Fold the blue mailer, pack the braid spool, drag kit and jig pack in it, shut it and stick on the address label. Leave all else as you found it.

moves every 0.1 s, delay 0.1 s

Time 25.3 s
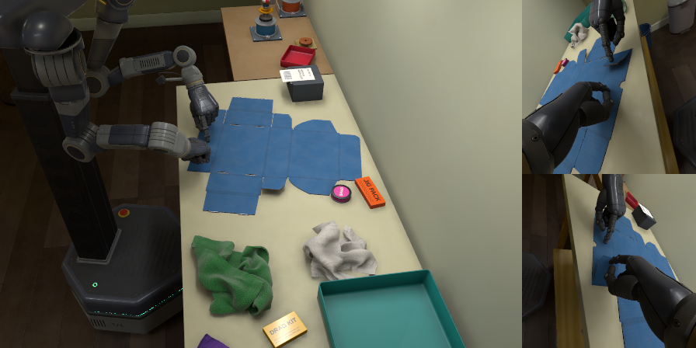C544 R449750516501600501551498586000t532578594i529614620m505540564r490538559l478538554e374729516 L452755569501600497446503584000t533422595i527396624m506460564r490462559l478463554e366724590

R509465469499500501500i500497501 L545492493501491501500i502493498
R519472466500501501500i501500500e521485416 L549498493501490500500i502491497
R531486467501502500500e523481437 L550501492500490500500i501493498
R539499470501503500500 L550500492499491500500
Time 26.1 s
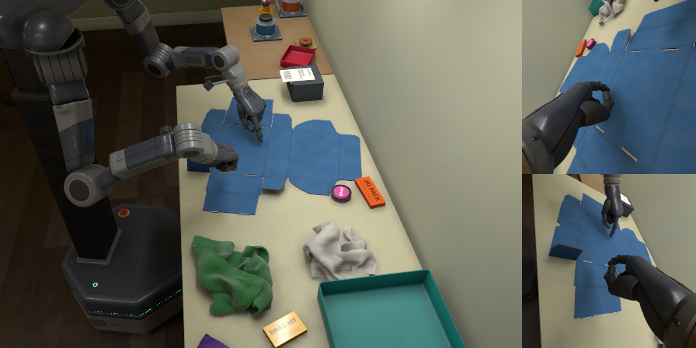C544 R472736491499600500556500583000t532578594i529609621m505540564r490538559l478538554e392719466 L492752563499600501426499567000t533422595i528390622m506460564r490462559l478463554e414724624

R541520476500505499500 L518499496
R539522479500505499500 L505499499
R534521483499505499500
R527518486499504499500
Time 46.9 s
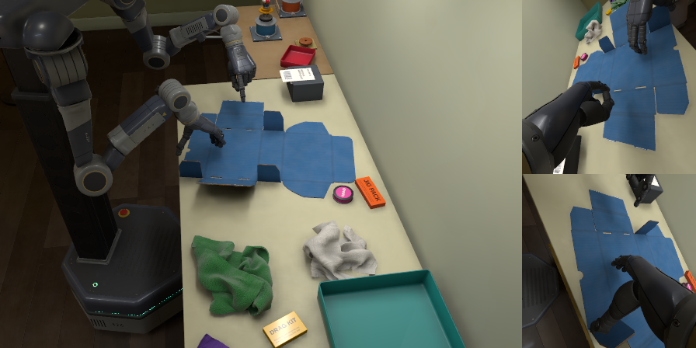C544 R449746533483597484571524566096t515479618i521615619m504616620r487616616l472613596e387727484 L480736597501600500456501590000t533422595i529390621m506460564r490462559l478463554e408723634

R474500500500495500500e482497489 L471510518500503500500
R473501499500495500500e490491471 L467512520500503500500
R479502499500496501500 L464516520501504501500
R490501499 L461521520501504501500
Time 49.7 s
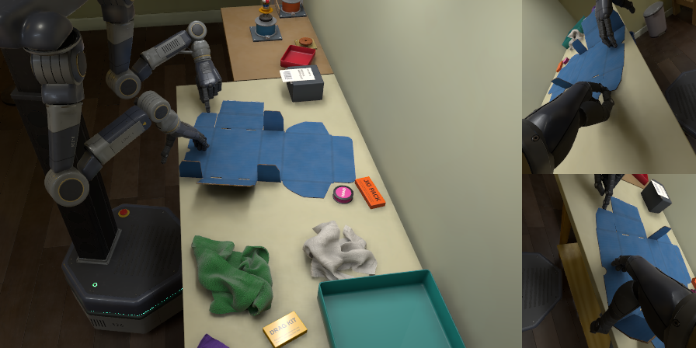C544 R438753534489598487567517572096t515479618i521614619m504611621r487616616l472613596e377722468 L451756607504599490464511593000t533422595i526399625m506460564r490462559l478463554e385729596

L499499493482501494500i506487496
Rm502513499 L499500491482502494500i506485495
Rm502514499 L499502488483502494500i507483494
Rm502515498 L499503485484502494500i508480492
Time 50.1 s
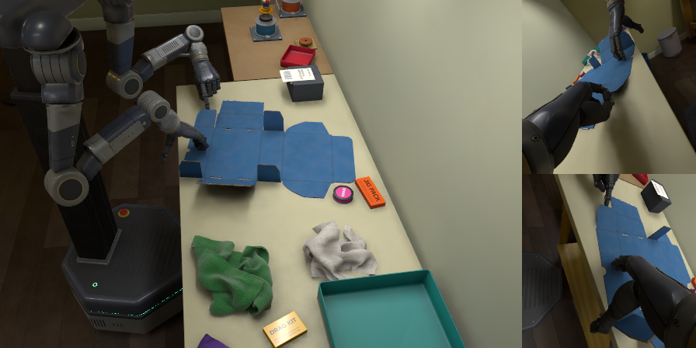C544 R438753534489598486567517572096t515479618i521614619m504611621r487616616l472613596e376721468 L452756606514593465466537586000t533422595i526404626m506460564r490462559l478463554e387729596

Rm502516497 L499498480
L498490474501502501500i509476492
Rm503518496 L498485465511502504500i509478492e489494478
Rm503518496 L498479467516501506500i504487493e485493481
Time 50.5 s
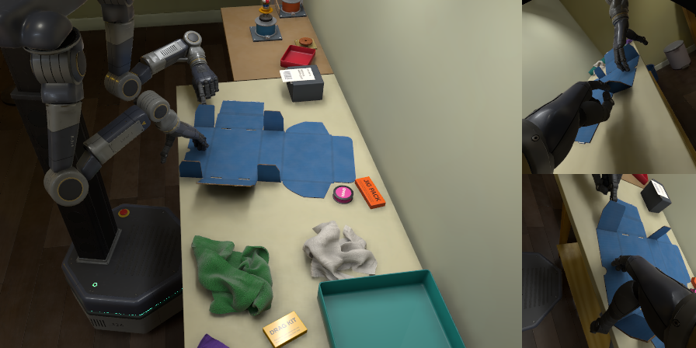C544 R437753534489598487567517572096t515479618i521614619m504613621r487616616l472613596e376721468 L451753597516589458468545583000t533422595i533385619m506460564r490462559l478463554e386728591

Rm502517496 L498484466517501507500i503490494e484492482
L498493464517500506500
L499503466516500505500i500502501
Rm501514496 L499512471514500505500i499506503
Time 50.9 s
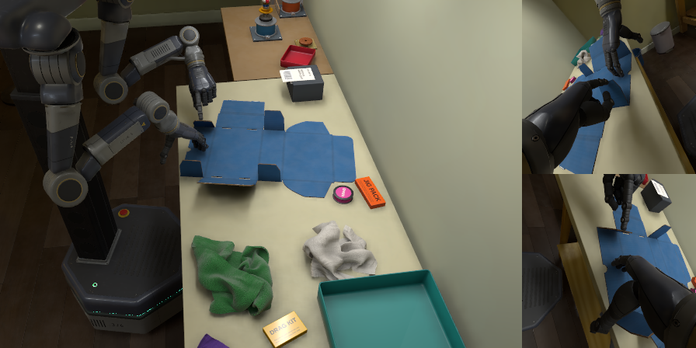C544 R437753534489598487567517572096t515479618i521614619m505619619r487616616l472613596e376721468 L449748582507598482466519592000t533422595i536374613m506460564r490462559l478463554e379725583

Rm501511497 L500518480510500504500i498507504
L500518489507500503500i497506504
R500503500m501509498e505510520 L501503499504500502500i497505503
R501490500495501506500 L503483507503500501500i497504503e509506510
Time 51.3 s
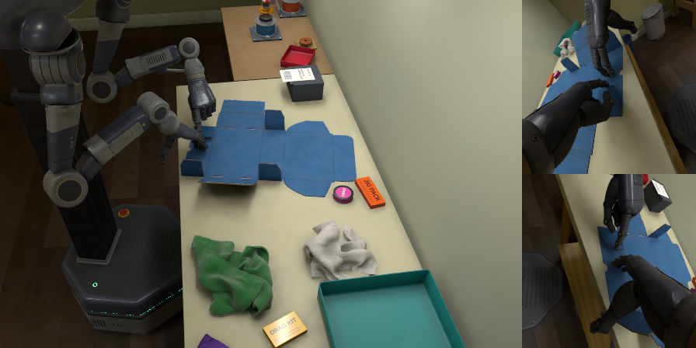C544 R437753533488598486567518572096t515479618i521614619m505620619r487616616l472613596e376721468 L448754575501600497465503594000t533422595i533381617m506460564r490462559l478463554e373723581

R510482502496509505500m500503500 L506468516i497501501e519512523
R518482502498519502500m499491503 L507461523501500500500i496505502e528516544
R521490501499525501500m498489503 L508463528501500501500i497506502
R522497500499526501500m499490502 L510470532i499505502
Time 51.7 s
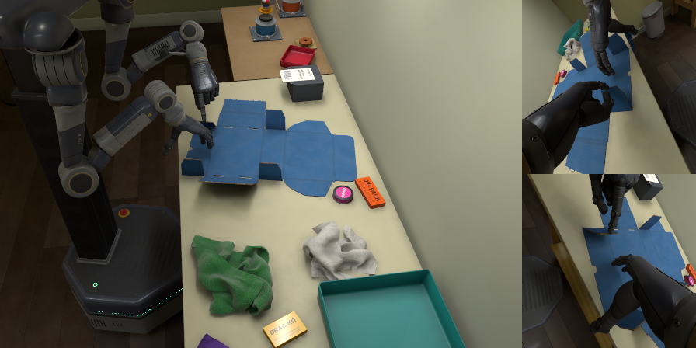C544 R443747534482597487578523558096t515479618i521614619m505623619r487616616l472613596e378728483 L452740582501600500465501594000t533422595i529386620m506460564r490462559l478463554e380728592

R522500501499526501500t502500500e489502585 L513479535
R522501501499526500500m500498500e495494576 L519490540e520491563
R521499499499522499500t500499500e503492551 L524499543i500501500
R511499499499511499500 L526506543
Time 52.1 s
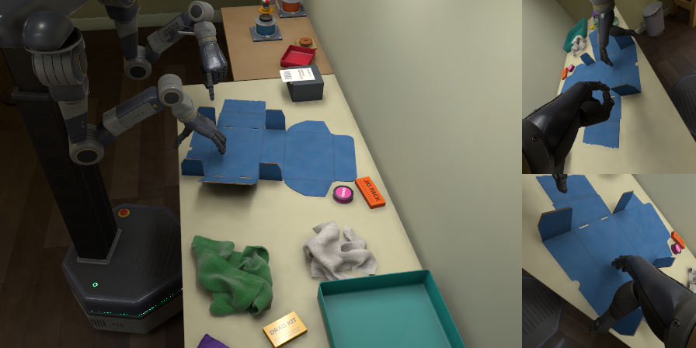C544 R452747535476597495594525524096t517479618i521614619m504616620r487616616l472613596e375729516 L459733599500600500465500594000t533422595i529390621m506460564r490462559l478463554e392728624

Rt498500500 L526512540
L526517538
L526520537
L526523536
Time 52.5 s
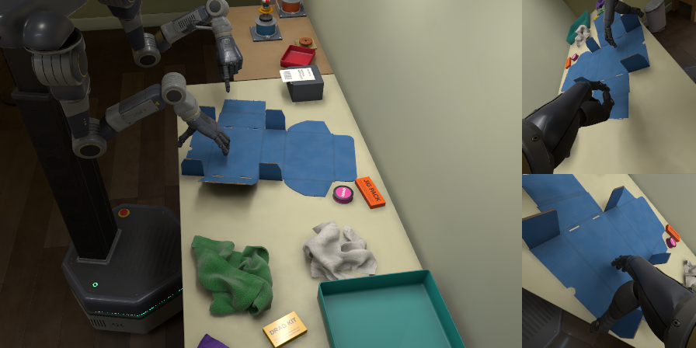C544 R454746535476597495595524518096t515479618i521614619m504615620r487616616l472613596e375728522 L470739616499600499465500594000t533422595i529390621m506460564r490462559l478463554e397723638

L524522532
L520519528
L514513519
L506506508
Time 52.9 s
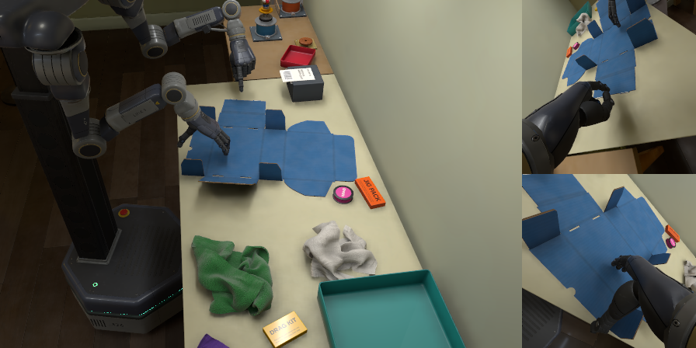C544 R454746535476597495595524518096t515479618i521614619m504615620r487616616l472613596e375728521 L480748630499600499465500594000t533422595i529390621m506460564r490462559l478463554e403719645

hold
hold
R499500499
hold
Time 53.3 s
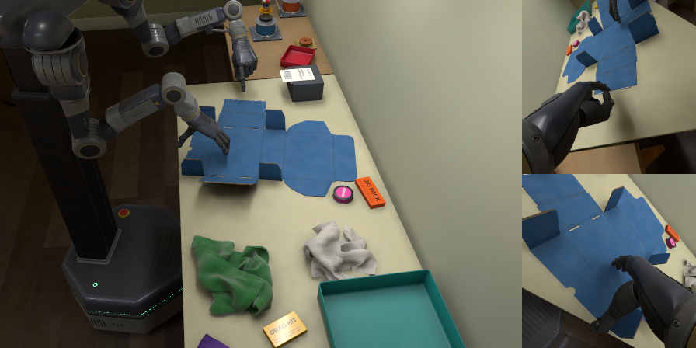C544 R454746535476597495595524518096t515479618i521614619m504615620r487616616l472613596e375728521 L481749631500600500465500594000t533422595i529390621m506460564r490462559l478463554e404718646

R499501499 L499500500
R497508501 L500507500
R494517503 L502515500e499500500
R493520503 L502518499
R494518502501501500500 L502516500
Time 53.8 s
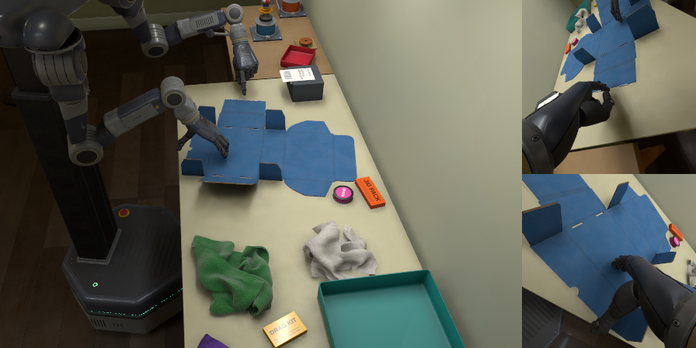C544 R453751536476597495595524518096t515479618i521614619m504615620r487616616l472613596e374729515 L482754631500600500465500594000t533422595i529390621m506460564r490462559l478463554e404719645

R495513501 L501511496
R496511500500500503500e505501485 L500505492
Rm502501503 L499503490501500500500
R496510499m502501503 L499502490
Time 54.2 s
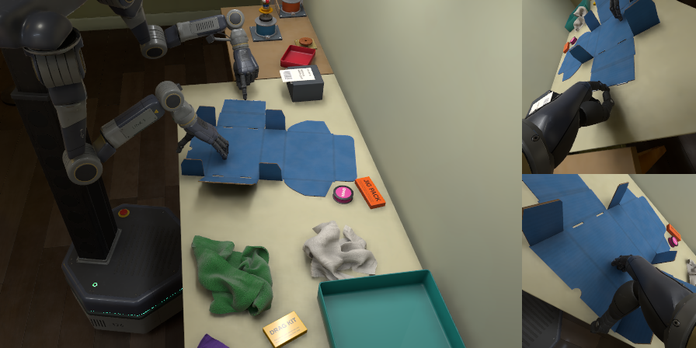C544 R453753536480598496596520517096t515479618i521614619m503614618r487616616l472613596e377730497 L482757630500600499465501594000t533422595i528390621m506460564r490462559l478463554e404719644

L499502492
L500503493
Rm503504502 L500501495i502497499
L500499496501501501500i503496499
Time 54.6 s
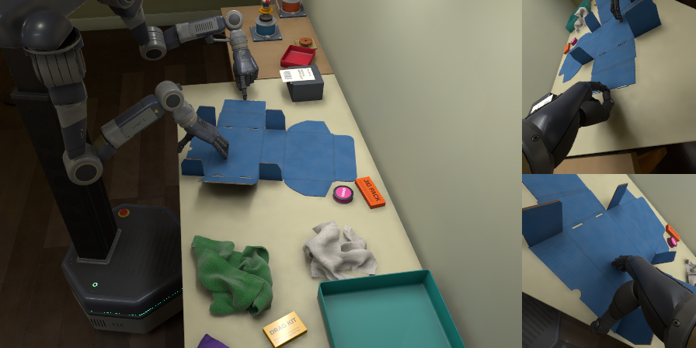C544 R453753536481598496597519517096t515479618i521614619m503613619r487616616l472613596e377730497 L482757628501600499464501593000t533422595i527394623m506460564r490462559l478463554e403720643

L499498497496501499500
Rm504505502 L499496497489500496500i504494498
Rm504506502 L498494496485500494500i504493498
Rm504507501 L498491494483501494500
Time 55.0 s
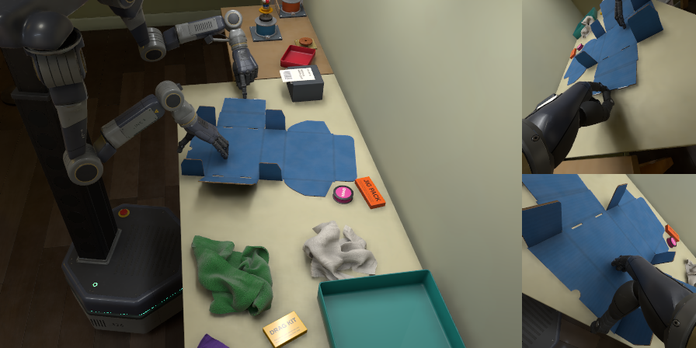C544 R453753536481598496597519517096t515479618i521614619m503612621r487616616l472613596e377730497 L483756627505599489464512593000t533422595i527397623m506460564r490462559l478463554e402721642

Rm504508500 L498489491482502494500i504489496
L499488489483501494500i505487495
Rm504509499 L499488487485501495500i505486494
L499488485488501496500i505487495
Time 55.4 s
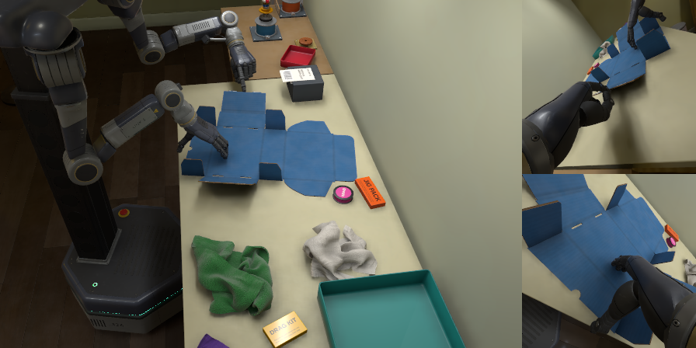C544 R453752536481598496597519517096t515479618i521614619m503613621r487616616l472613596e377730497 L482751624514592464467538586000t533422595i529391622m506460564r490462559l478463554e401722640

Rm504510499 L500489485493501497500i502494497
L499492482i501496498
Rm504510499 L498495473504500502500e493504490
Rm504510498e496500510 L497497463510500504500i500498499e493505489
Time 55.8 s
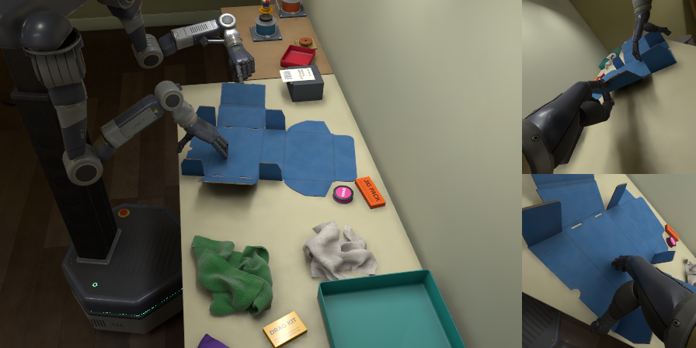C544 R453752536481598496597519517096t515479618i521614619m504613621r487616616l472613596e377730497 L482747616516589457469546583000t533422595i532384619m506460564r490462559l478463554e400724636

Rm504511498 L497496458515500505500i499499500
L497493457516500506500i499500500
Rm504511498 L498492462515500506500i499501500
L499493470514500505500i499501500
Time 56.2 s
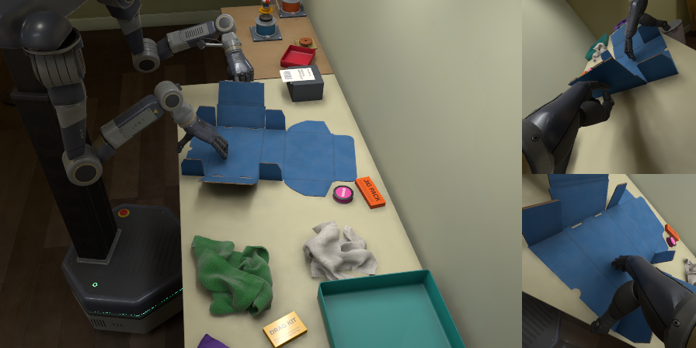C544 R453753536481598496597519517096t515479618i521614619m504614620r487616616l472613596e377730497 L480744599508597477466524591000t533422595i530385620m506460564r490462559l478463554e398726632

L501492487510500503500i499502501
Rm504511498 L502489505506500502500i499503501
L503481524503500502500
Rm503512498 L504471537502500501500i500501500
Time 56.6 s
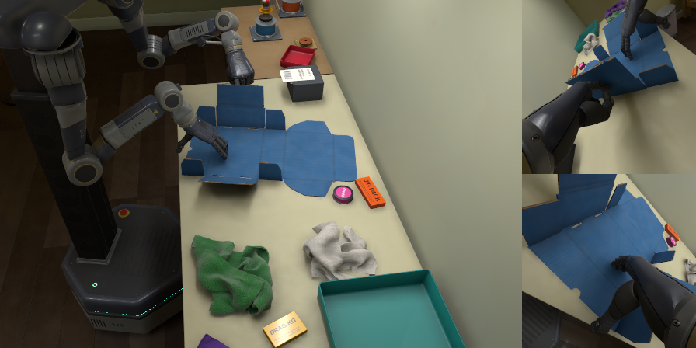C544 R453753536481598496597519517096t515479618i521614619m504614620r487616616l472613596e377730497 L480740597504600491465510593000t533422595i528390621m506460564r490462559l478463554e403724635

Rm503512497 L504463539
L504461533e515480528
L503474519i501500500
L501491506
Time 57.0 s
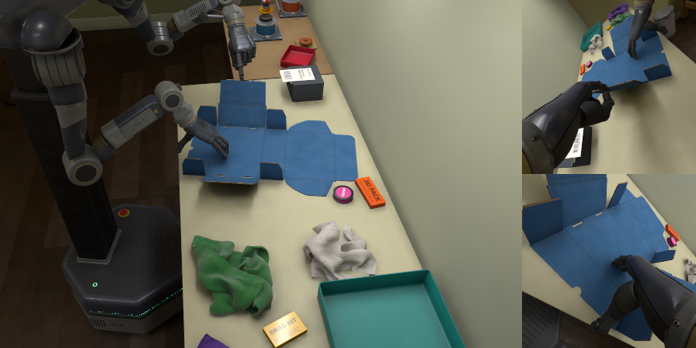C544 R453753536481598496597519517096t515479618i521614619m504617619r487616616l472613596e377730496 L481724612504600492465509593000t533422595i528391621m506460564r490462559l478463554e409717646

hold
Rm503509499
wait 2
Rm502508500 L502501500
L503501500
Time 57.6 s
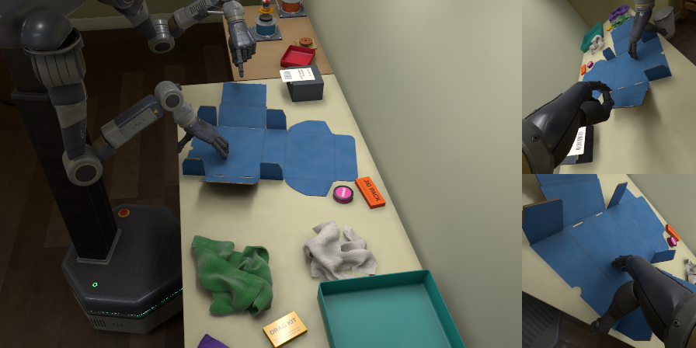C544 R453753536481598496597519517096t515479618i521614619m504617619r487616616l472613596e377730496 L481724613503600492465509593000t533422595i529391621m506460564r490462559l478463554e410716648

Rm502507500
Rm502507499
hold
Rm502507499
Lt500500501i499499500
Lt501512513i498495498m500500508r500500502
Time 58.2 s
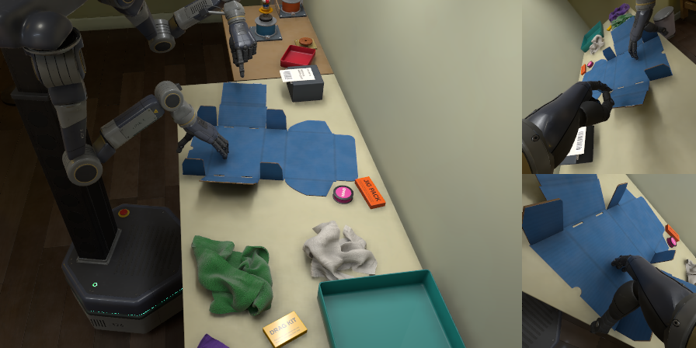C544 R453753536481598496597519517096t515479618i521614619m504617620r487616616l472613596e377730496 L482724613503600492465509593000t533422595i529390621m506460564r490462559l478463554e410715648

Rm502506500 Lt498543530i496488493m499487533r499499521l501502510
Lt491586525i494486490m499453550r497473550l499493536
Lt487596501i494485488m498417535r494427550l494454549
Lt485568488m499423511r498411523l491414521
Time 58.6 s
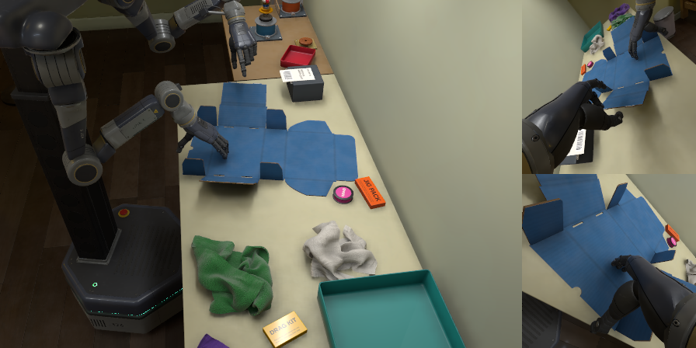C544 R453753536481598496597519517096t515479618i521614619m504617620r487616616l472613596e377730496 L482724613503600492465509593060t529481626i524378613m504435609r489453597l476464580e410715648

Rm502505500 Lt490537482r500433495l493420492
Lt495514489m500483493
Lr501491494
Lt500502498r500497498l500497496
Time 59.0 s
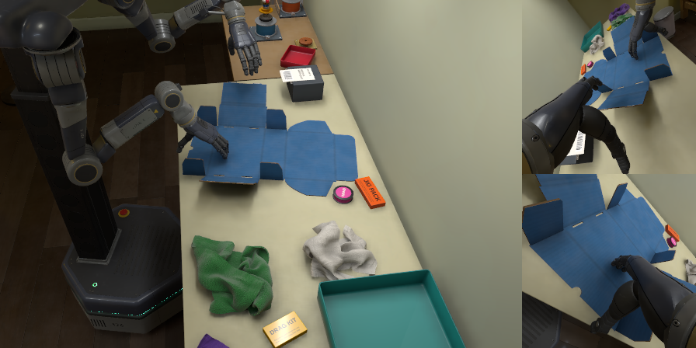C544 R453753536481598496597519517096t515479618i521614619m504616620r487616616l472613596e377730496 L482724613503600492465509593096t516535608i521370607m504371609r487371605l470377586e410715648

Ll499498497
Rm502505500 Lt497500499
L497500498500501499500t499495504i500506505m500506505r500505505l502506506
Rm502504500 L488498492500504496500t500488509i500512510m500512510r500512510l502512511
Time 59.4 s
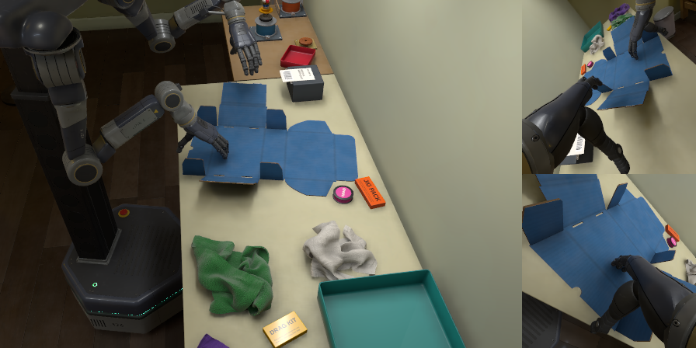C544 R453753536481598496597519517096t515479618i521614619m504616620r487616616l472613596e377730496 L481724613504600492465509593096t515536607i521370607m504370608r487370604l470377586e410715648

L479495487501507493500i500512510m500512510l501512511
L474494484501509492500t500491507i500512509m500512509r500512509l500511509
L473494483500509492500t500494504i500513509m500513508r500512508l500512507
L474495483500509492500i500514507m500513506r500512507l500512507
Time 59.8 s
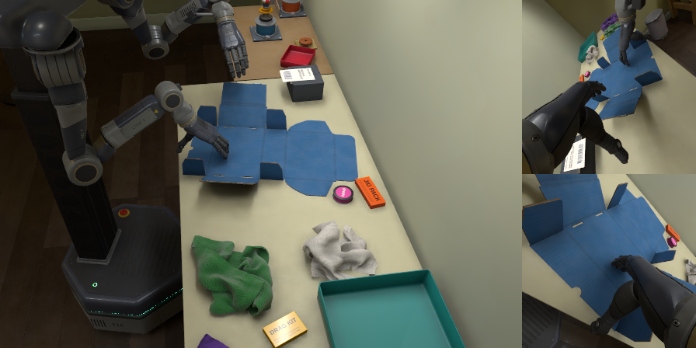C544 R453753536481598496597519517096t515479618i521614619m504616619r487616616l472613596e377730496 L472722607513599492477511597096t515524617i521385619m504384620r487384616l472394601e405719644

L474497483501509491500t500496502i500514505m500513504r500513504l500507504
L475501482501508491500t500495502i500511502m500512501r500512502
Rm502503502 L476504480501508492500t500491504i500509501m500512500r500512500l501506502
L478508479501508492500t500490505i500513500m500512500r500512500l501510503
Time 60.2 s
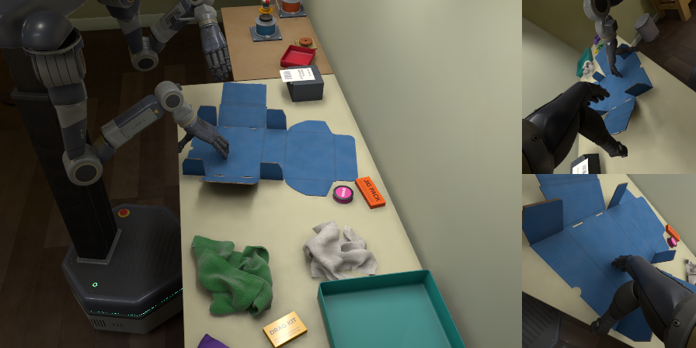C544 R453753536481598496597519517096t515479618i521614619m504617619r487616616l472613596e377730497 L462721600526596491490512599096t515517620i521402625m504401625r488400622l472403606e396725634

L480511479501507492500t500490504i500513500m500512500r500512500
L482512478501506492500t500490502i500512500m500512500r500512500l500512501
Rm501502501 L485513478501505491500t500489501i500512500m500512500r500512500l500513500e481499418
L485516478501505492500t500490500i500512500m500512500r500512500l500511500e477489421
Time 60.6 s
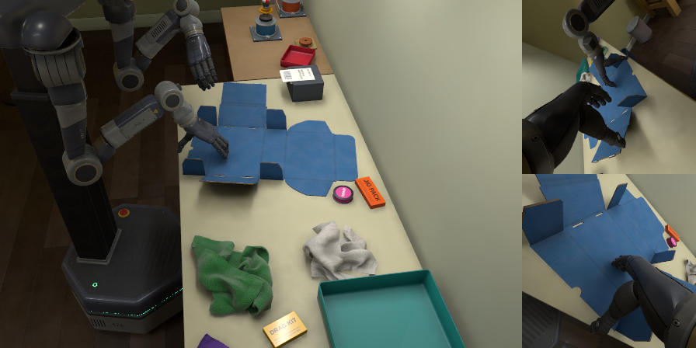C544 R453753536481598496597519517096t515479618i521614619m504616620r487616616l472613596e377730497 L453725590538592489502511599073t515505625i521417625m504416625r488415622l473418609e387730609

L485519478502505493500t500492499i500512500m500512500r500512500l500504500e470482438
L488521479502505493500t500492499i500505500m500505500r500507500l500505500e467480455
L493523483502504494500t500489500i500505500m500505500r500505500e471481468
L502525488501503497500t500487500m500503500r500503500e482487482
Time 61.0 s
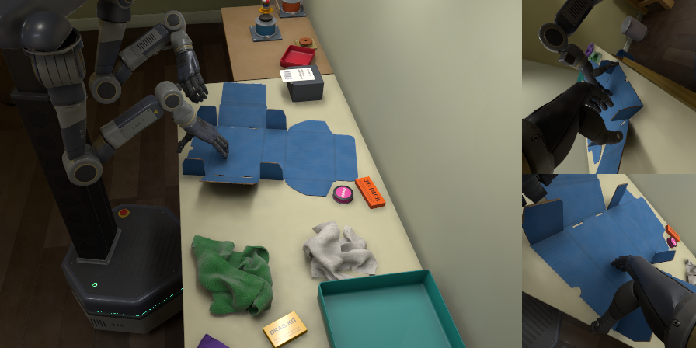C544 R453753536481598497597519517096t515479618i521614619m504616620r487616616l472613596e377730497 L448733581547587488510508599049t515493624i521429625m504428625r488428622l473427609e375723581

L509527491500502498500t500487500r500503500
Rm502501502 L514527494t500488500
Rm502501502 L513523497500500500500t500495499i500505499m500503499r500508500l500508500
Rm502501502 L508512499t500499500i500501500m500501500r500506500l500506500
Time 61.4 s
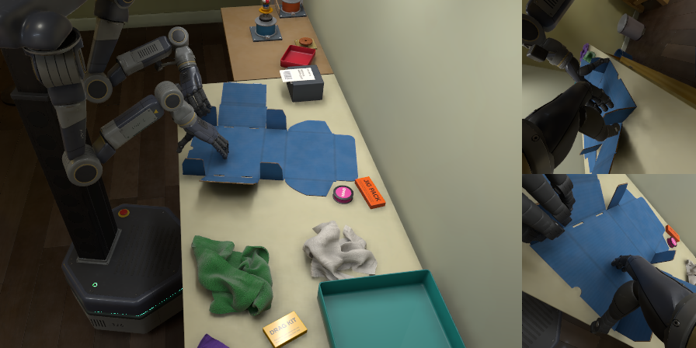C544 R453753536481598497597519517096t515479618i521614619m504616620r487616616l472613596e377730496 L452745577549586487512507599031t515478624i521432625m504431625r488431622l473429609e370719576

Rm501500502 Lt500496500i500504500m500505500r500505500l500505500
Li500503500r500505500l500505500
Lt500495500i500504500m500505500r500505500l500505500
Lt500495500i500504500m500505500r500505500l500505500
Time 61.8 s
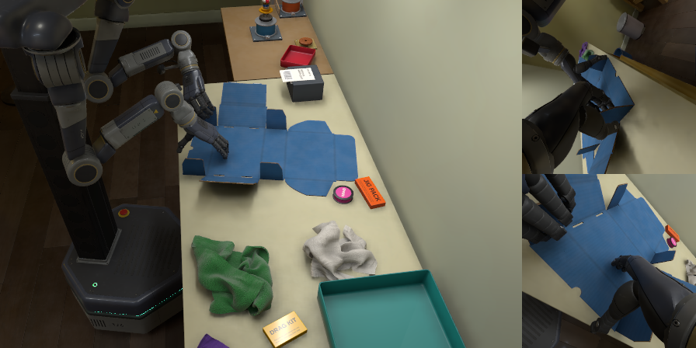C544 R453753536482598497597519517096t515479618i521614619m504616620r487616616l472613596e377730496 L453747577549586488512507599023t515474624i521437625m504436625r488439622l472437609e370720577

Lt500495500i500504500m500505500r500505500l500505500
Lt500495500i500504500m500505500r500505500l500505500
Lt500495500i500505500m500505500r500505500l500505500
Lt500495500i500504500m500505500r500504500l500504500
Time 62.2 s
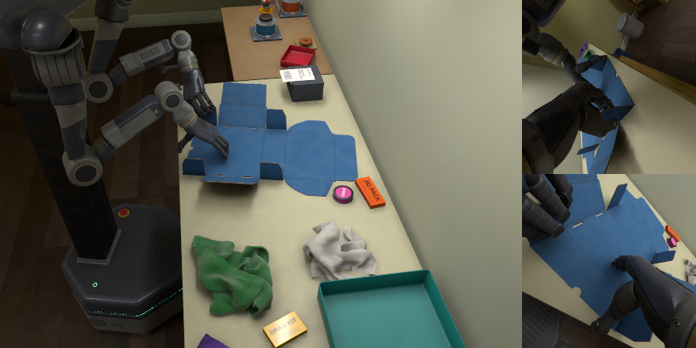C544 R453753536482598497597519517096t515479618i521614619m504616620r487616616l472613596e377730496 L453746577549586488512507599012t515469624i521441625m504442625r488446622l472444609e370720577

Lt500495500i500505500m500505500
Lt500495500i500505500m500505500
Lt500495500i500505500
Rm502500502 Lt500497500i500503500m500501500r500501500l500501500
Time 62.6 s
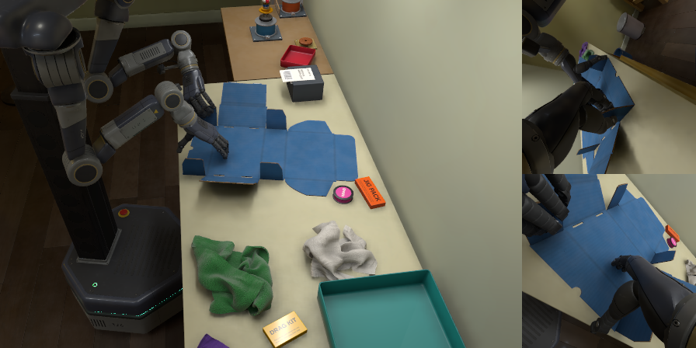C544 R453753536482598497597519517096t515479618i521614619m504616620r487616616l472613596e377730496 L453746577549586487512507599001t515463625i521447626m504448626r488449622l472447609e370720577

Lt501487495i499506497m500503498r500504500l500504500
Rm502499502 Lt502476489i499512494m501506496
R496510499 L502500500500500501500t503470485i499515492m501508495r501505498
R498509500 L504498500500500505500r501506497
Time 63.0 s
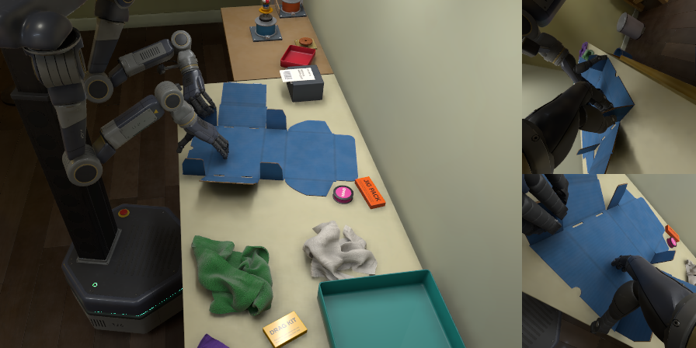C544 R453753536482598496597519517096t515479618i521614619m504616620r487616616l472613596e377730496 L453746577549586488512507599000t516461624i521448625m504449625r487450623l472450609e370720577

R498508501m501500501e487499548 L506497500501500510500t503471486i497515493m500508496
Re491498534 L509495499501500515500
L512493499501500517500i495515493
Rm501502501 L513494499501500516500
